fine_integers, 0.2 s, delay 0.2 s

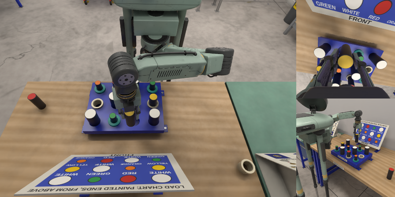R 602 -111 215, 0 0 -100, 21 -98 0, 39. Base. Camera 890 -62 770, -54 4 -84, 2 100 3
60187,-11112,21524,-31205,-3249,-53,3860,0,0,0

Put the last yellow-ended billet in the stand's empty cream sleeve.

54980,-19673,23460,-31225,-3096,-58,2916,-5,-2,-1
